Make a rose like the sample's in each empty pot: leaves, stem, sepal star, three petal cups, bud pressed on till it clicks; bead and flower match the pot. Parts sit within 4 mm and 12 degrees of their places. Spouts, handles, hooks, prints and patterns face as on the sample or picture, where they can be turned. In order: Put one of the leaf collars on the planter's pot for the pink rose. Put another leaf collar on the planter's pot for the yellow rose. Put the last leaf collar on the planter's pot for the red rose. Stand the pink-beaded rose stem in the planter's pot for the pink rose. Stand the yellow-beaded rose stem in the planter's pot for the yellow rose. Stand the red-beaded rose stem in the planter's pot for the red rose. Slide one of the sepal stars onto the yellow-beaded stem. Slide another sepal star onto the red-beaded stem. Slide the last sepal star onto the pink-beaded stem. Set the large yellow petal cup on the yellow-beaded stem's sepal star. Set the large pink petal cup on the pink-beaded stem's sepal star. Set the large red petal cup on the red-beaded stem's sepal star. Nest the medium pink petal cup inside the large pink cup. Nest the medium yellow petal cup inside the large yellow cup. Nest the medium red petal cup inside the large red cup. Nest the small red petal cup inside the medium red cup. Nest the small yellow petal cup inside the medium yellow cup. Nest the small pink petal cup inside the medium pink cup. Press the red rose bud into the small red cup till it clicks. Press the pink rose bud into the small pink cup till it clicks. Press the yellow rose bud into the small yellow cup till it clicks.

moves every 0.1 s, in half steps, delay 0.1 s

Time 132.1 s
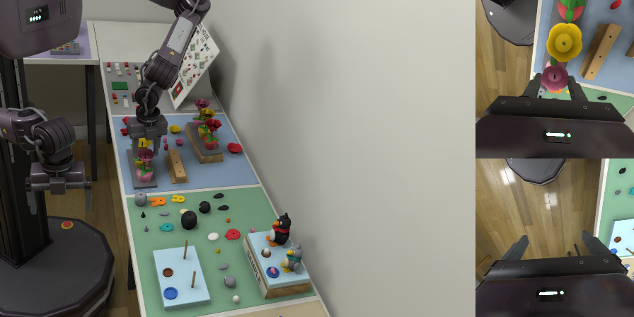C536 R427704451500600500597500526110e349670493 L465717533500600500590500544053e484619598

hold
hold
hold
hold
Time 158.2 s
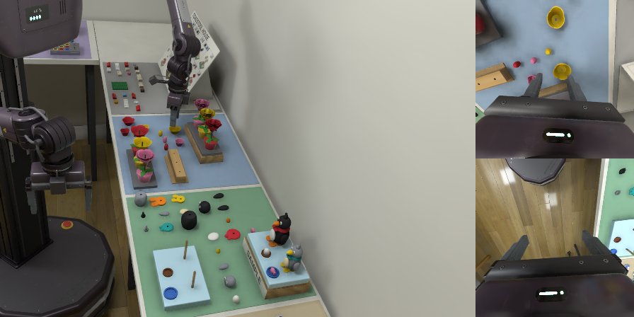C536 R427704451500600500597500526110e349670493 L480731607499600499506501600050e458603649

L501520517501496498500
L498512506
hold
L498500499
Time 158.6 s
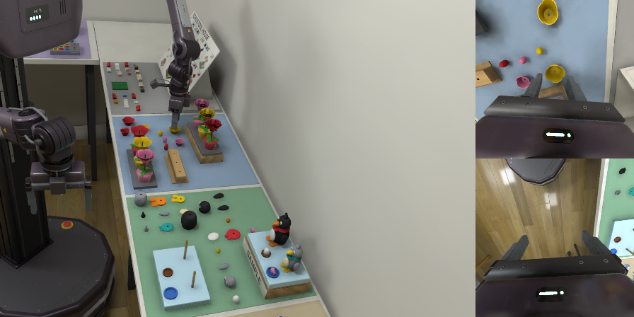C536 R427704451500600500597500526110e349670493 L480735609500600500504500600050e459604648

hold
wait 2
L497512501
L497526501
L497526501
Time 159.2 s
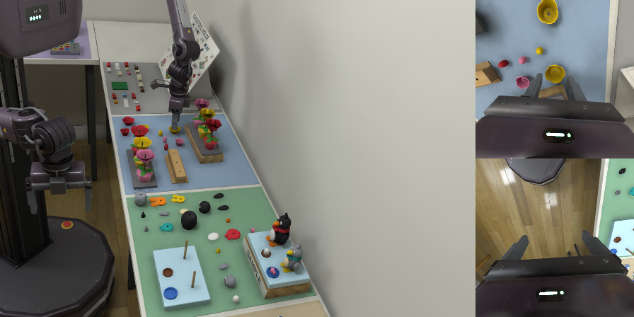C536 R427704451500600500597500526110e349670493 L481736609500600500504500600050e459605647

L498518499
L498510499
L496502500
hold
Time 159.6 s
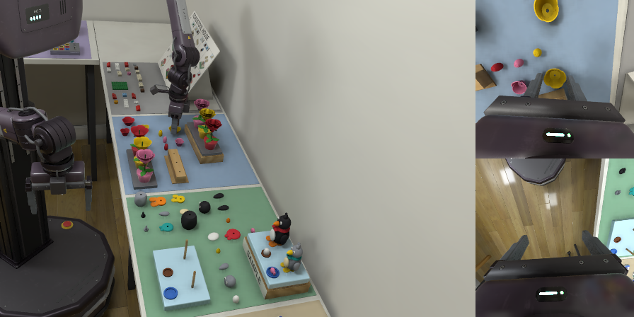C536 R427704451500600500597500526110e349670493 L481741609500600500504500600050e461608645

L497498501500500500497
hold
L498498499500500500496
hold
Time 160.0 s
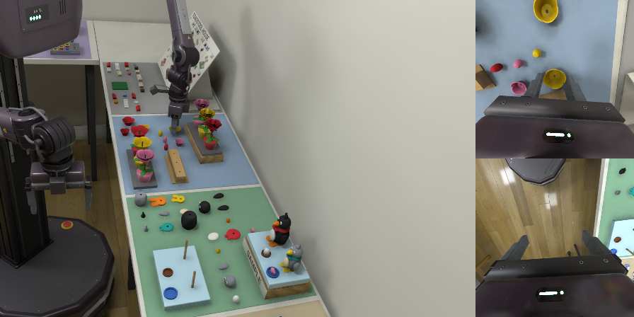C536 R427704451500600500597500526110e349670493 L480741609500600500504500600046e461608645

L498498499500500500497
hold
L497498501500500500497
hold
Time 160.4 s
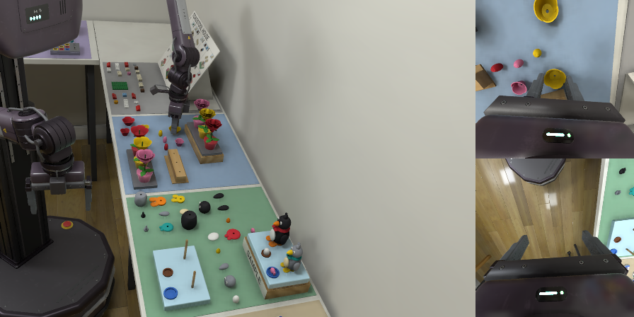C536 R427704451500600500597500526110e349670493 L480741609500600500504500600042e461608645

hold
hold
L497476498
L495450492501502498500
L493432477501510498500
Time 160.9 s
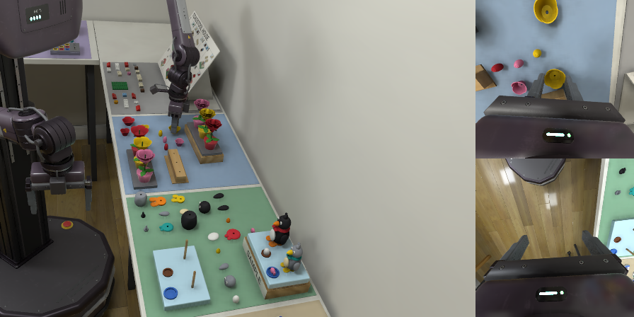C536 R427704451500600500597500526110e349670493 L480739609499600500504500600041e460607646

L485424460500518500500
L482424443500526500500
L478432431500532500500
L476442423500536500500
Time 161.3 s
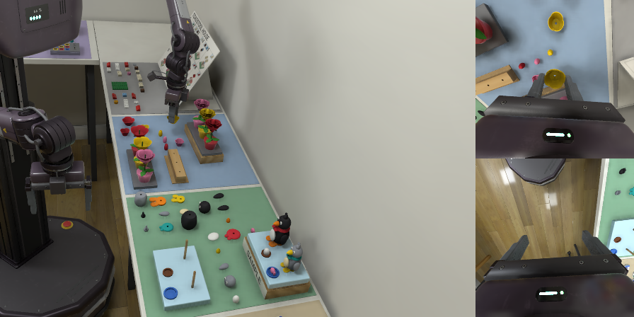C536 R427704451500600500597500526110e349670493 L478723601500600500517500599041e456601650

L474454422500536500500
L475468420500538500500e541518465
L475478420500538500500e551520450
L475482420502536501500
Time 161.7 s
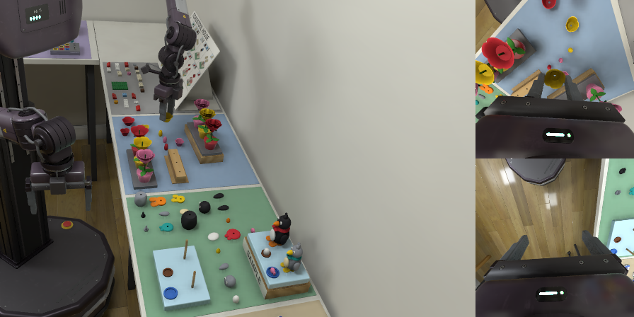C536 R427704451500600500597500526110e350670493 L473713584500600499543500590041e462603646

L472486418501536503500
L473488416500538500500
L472488418500538500500
L475490420500536500500
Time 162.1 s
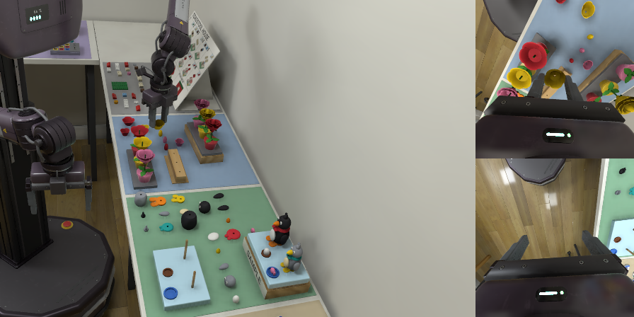C536 R427704451500600500597500526110e349670493 L468710566500600500567500574041e473608632

L476492426500534500500
L479494439500530500500
L482496453498524499500
L487498468498516499500e513502461
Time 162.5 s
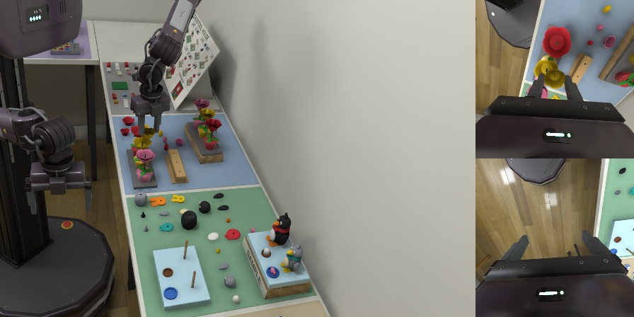C536 R427704451500600500597500526110e349670493 L463709550500600500584500554041e481613616

L490500479500510500500
L495500490
L498500496
hold
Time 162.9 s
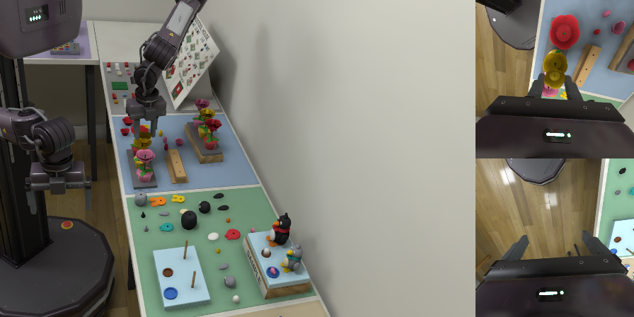C536 R427704451500600500597500526110e349670493 L462709545500600500588500547041e483614610

hold
hold
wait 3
L491502511
L485504519
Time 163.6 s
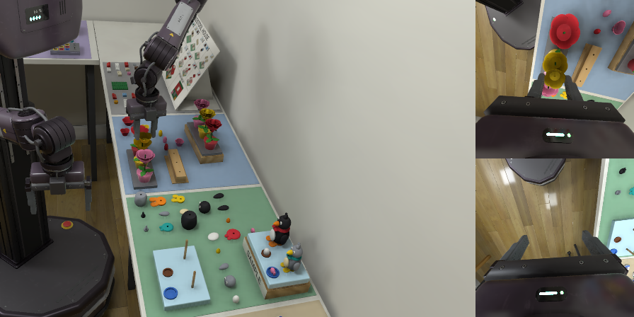C536 R427704451500600500597500526110e349670493 L462709545500600500588500547041e483614610

L487506520
L490506515
L495508508
L499508502
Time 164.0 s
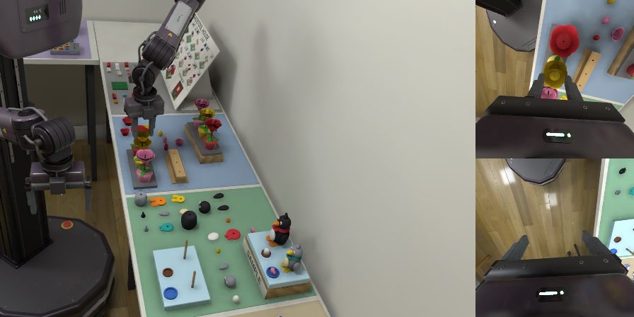C536 R427704451500600500597500526110e349670493 L460710548500600500588500547041e482614613

L498508499
L497510501
L497510501
L497508501
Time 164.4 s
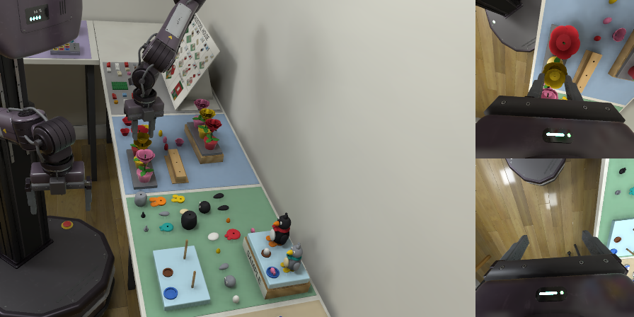C536 R427704451500600500597500526110e349670493 L460712549500600500588500547041e482615613

hold
hold
hold
L498506499
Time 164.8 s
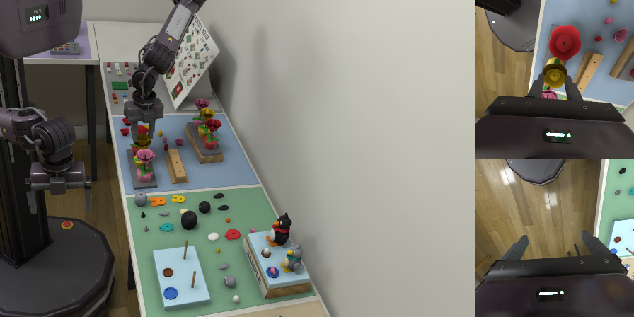C536 R427704451500600500597500526110e349670493 L459714549500600500588500547041e482616613

L500512500
L499512502
L497508501500500500509
hold
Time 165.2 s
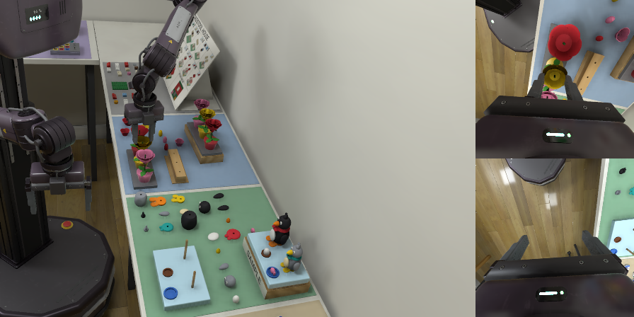C536 R427704451500600500597500526110e349670493 L460716549500600500588500547041e481617613

hold
hold
hold
hold
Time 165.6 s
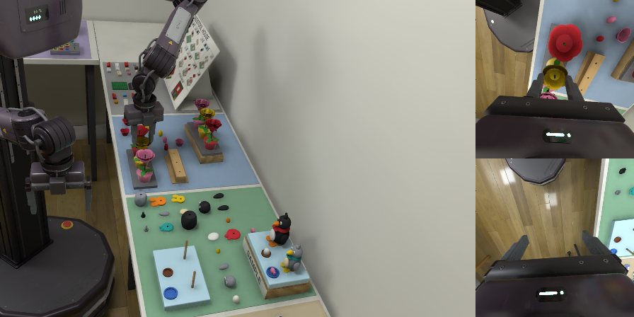C536 R427704451500600500597500526110e349670493 L460716549500600500588500547050e481617613

hold
hold
L497480505
L493464515
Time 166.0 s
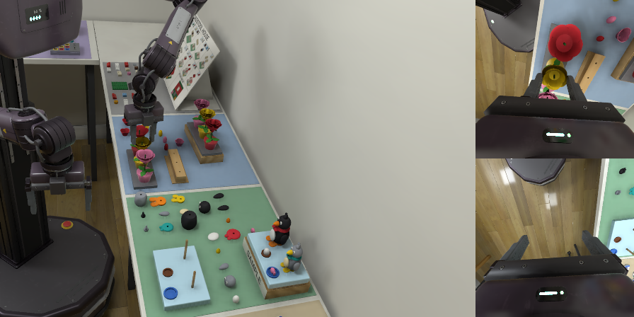C536 R427704451500600500597500526110e349670493 L460716549500600500588500547050e481616614

L483464541
L475472569
L478488583
L487502587
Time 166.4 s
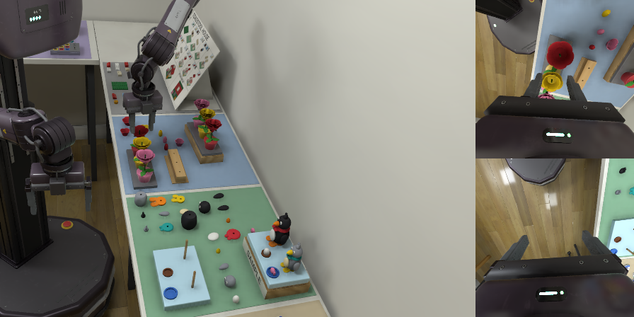C536 R427704451500600500597500526110e349670493 L457709557500600500588500547050e478613623

L494514591
L495522594
L481526597
L465528596
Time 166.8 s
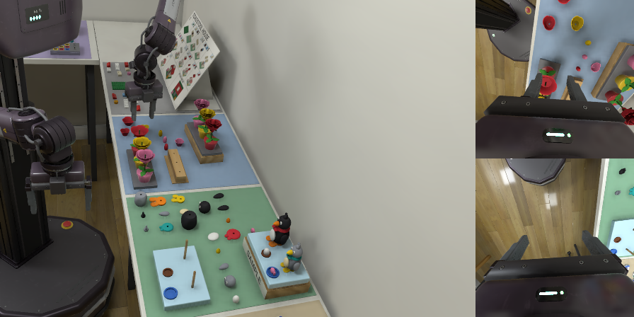C536 R427704451500600500597500526110e349670493 L455713580500600500588500547050e461604646

L444530588
L432536577500502500500
L442546577
L459554578
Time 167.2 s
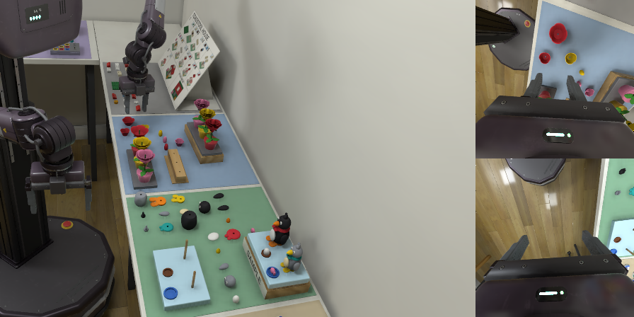C536 R427704452500600500597500526110e350670493 L444719597499600500588501547050e451598653

L472556565498500499500
L480552546
L488538526
L492522512
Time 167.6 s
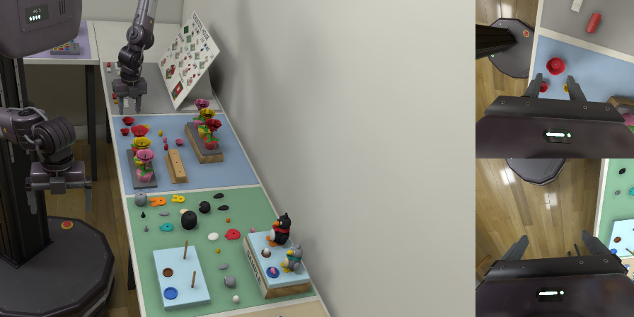C536 R427704451500600500597500526110e350670493 L437731611500600500589501546050e450598654

L495510504
hold
hold
hold
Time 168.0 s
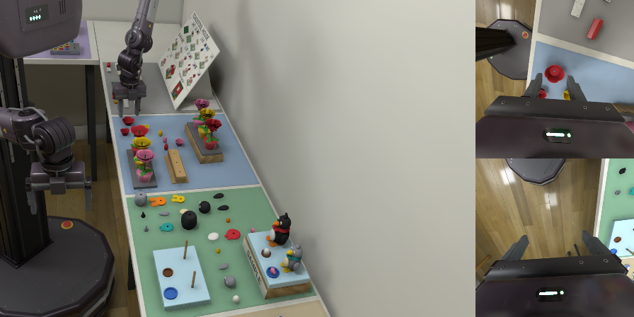C536 R427704451500600500597500526110e350670493 L437735613500600500589500546050e452600653

L498514499
L498528499
L496528500
L498520499
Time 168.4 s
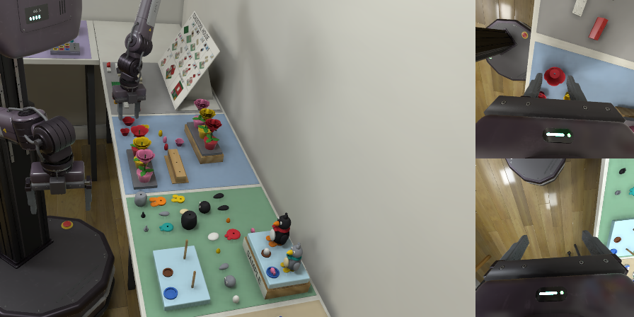C536 R427704451500600500597500526110e350670493 L437739613500600500589501546050e454604651

L497510501
hold
hold
L498498499500500500497
L498498499500500500496
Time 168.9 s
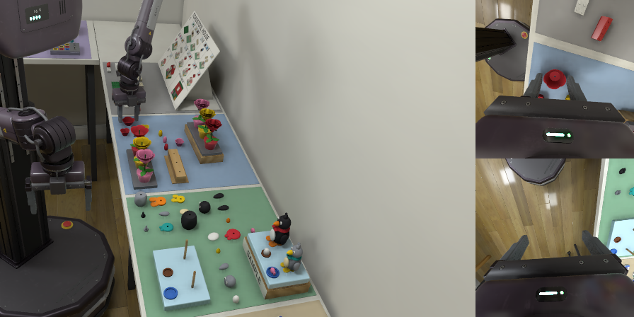C536 R427704451500600500597500526110e350670493 L436741613499600500589501546050e455606650

hold
hold
L498498499501500498497
hold
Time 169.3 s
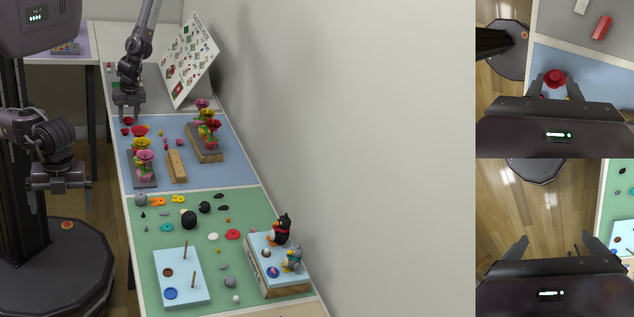C536 R427704451500600500597500526110e350670493 L437741613500600500589501547043e455606650

L497500498500500500497
hold
hold
hold
L498478499
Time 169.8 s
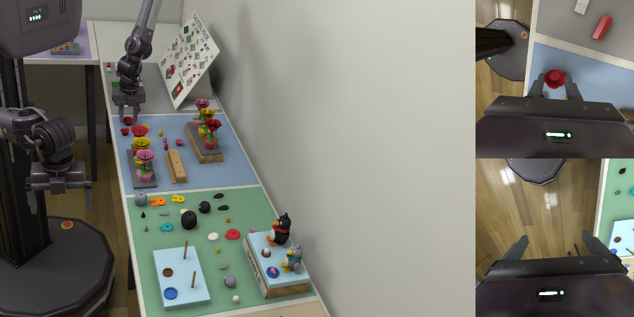C536 R427704451500600500597500526110e350670493 L437741613500600500589500547041e455606650

L500456496
L505436484500496500500
L512424470500494500500
L523424453500492500500
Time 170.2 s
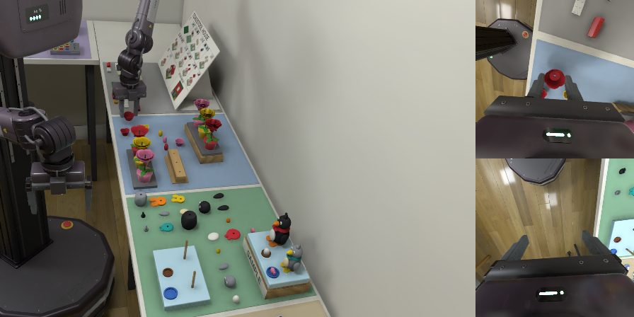C536 R427704451500600500597500526110e350670493 L437732611500600500588501548041e451599654

L533432438500490500500
L553444432500488500500
L567454432500486500500
L562464421500484500500
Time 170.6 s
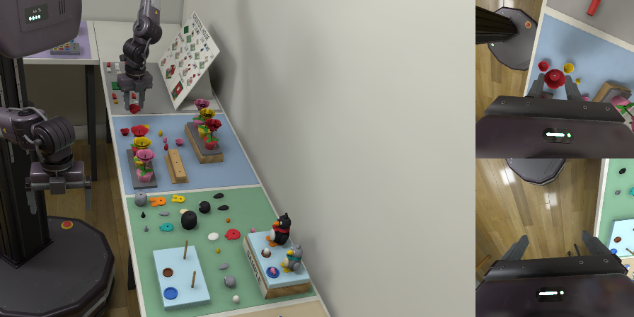C536 R427704451500600500597500526110e350670493 L445717599500600499584501554041e448595655

L547470409502484501500
L529476407502484501500
L515480410501484498500
L500484422501484498500
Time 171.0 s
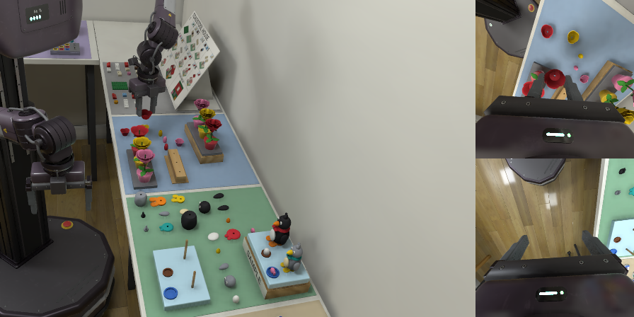C536 R427704451500600500597500526110e350670493 L457710578499600500576501565041e465607642

L493488434500486500500
L495492449500490500500
L499496461500492500500
L500500474500494500500
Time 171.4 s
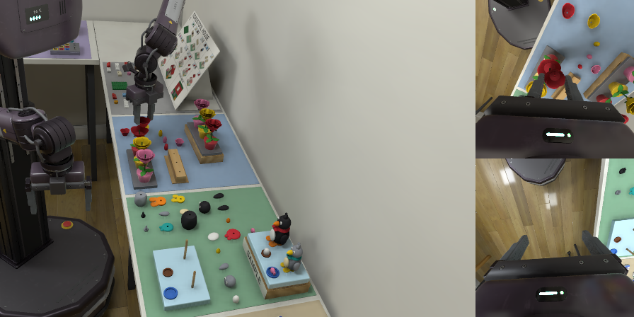C536 R427704451500600500597500526110e349670493 L457708565500600500571500571041e472612633

L501502484500496500500
hold
L499500497
hold
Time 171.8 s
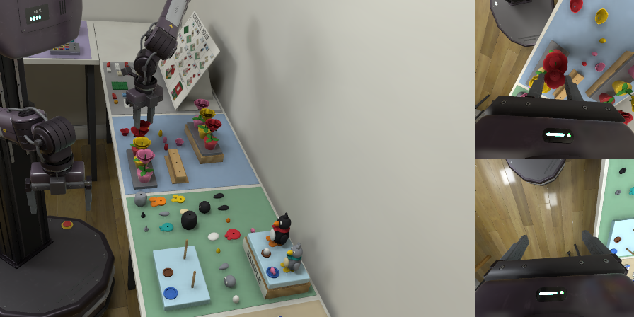C536 R427704451500600500597500526110e349670493 L458709561500600500568500573041e474614629

hold
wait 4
L487500509
L480504516
L480506516e496494510
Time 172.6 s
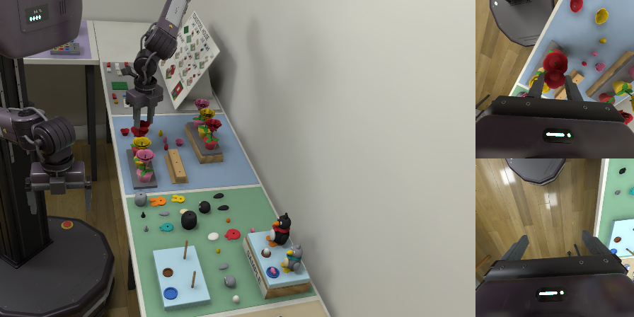C536 R427704451500600500597500526110e349670493 L457709562500600500568500573041e473614630

L485506512
L491508506
L494510501
L498508499
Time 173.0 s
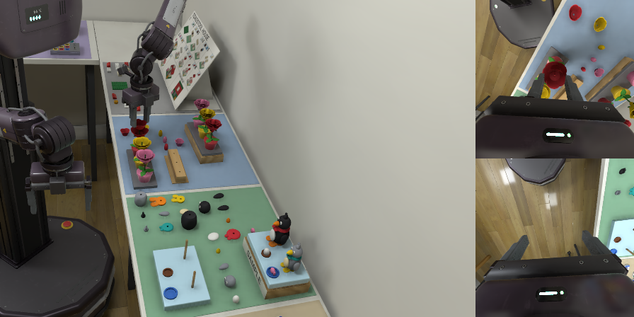C536 R427704451500600500597500526110e349670493 L454711565500600500568500573041e473614631

L498508499
L497508501
L497508501
hold
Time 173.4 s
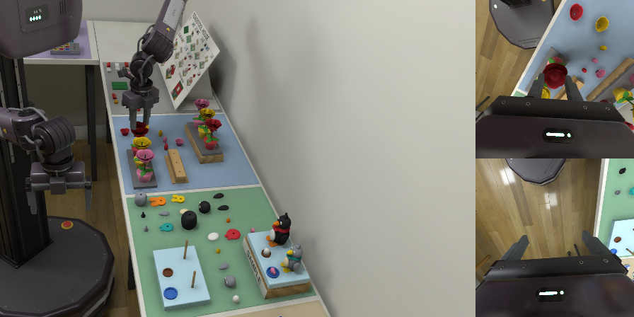C536 R427704451500600500597500526110e349670493 L454713565500600500568500573041e472615631

hold
hold
L498506499
L498512499
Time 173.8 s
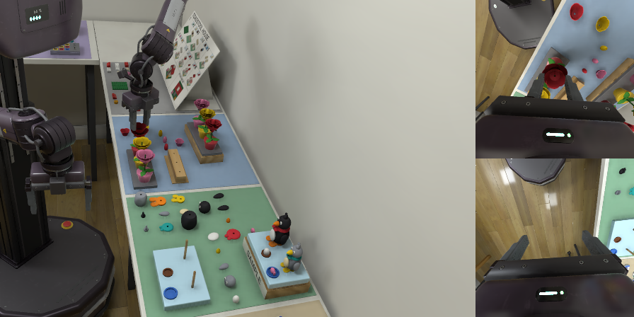C536 R427704451500600500597500526110e349670493 L454714565500600500568500573041e473615631

L497512501
L498508499500500500509
hold
hold
